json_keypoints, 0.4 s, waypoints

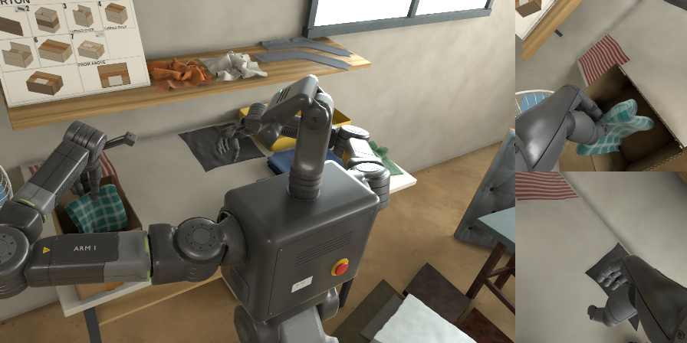R 590 -168 928, 0 0 -100, 96 27 0, 44, tips 15 17 124, 21 76 125, 4 76 125, -13 77 122, -27 79 109. L 408 324 1061, -16 0 -99, -99 0 16, 0, tips 13 -35 125, 17 -50 125, 4 -50 126, -13 -47 122, -28 -61 109. Base. Camera -490 480 1805, 65 -47 -60, -52 -85 10
{"right": {"points": [589.5, -167.8, 1048.3, 558.8, -176.9, 928.2, 620.4, -159.4, 928.3], "thumb": [15.2, 17.2, 124.1], "index": [21.2, 76.0, 125.5], "middle": [3.9, 76.3, 125.3], "ring": [-12.8, 76.6, 121.9], "little": [-27.4, 78.7, 109.3]}, "left": {"points": [427.1, 323.8, 1179.0, 398.3, 324.1, 1062.1, 418.5, 324.2, 1058.9], "thumb": [12.7, -34.8, 124.9], "index": [16.9, -50.3, 125.3], "middle": [3.5, -50.4, 125.6], "ring": [-12.7, -47.1, 121.9], "little": [-28.0, -60.5, 108.6]}, "base": [0.0, 0.0, 0.000]}

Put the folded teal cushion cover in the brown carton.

{"right": {"points": [589.6, -167.9, 1048.2, 558.9, -176.9, 928.2, 620.6, -159.5, 928.2], "thumb": [15.3, 17.0, 124.8], "index": [20.9, 76.4, 125.5], "middle": [4.0, 76.0, 125.3], "little": [-27.9, 78.2, 109.7]}, "left": {"points": [442.1, 322.7, 1032.5, 394.3, 322.9, 922.0, 413.3, 322.9, 915.6], "thumb": [17.1, -58.1, 116.7], "index": [19.2, -36.0, 119.5], "middle": [4.4, -43.6, 122.2], "little": [-27.6, -60.6, 108.6]}, "base": [0.0, -0.1, 0.000]}
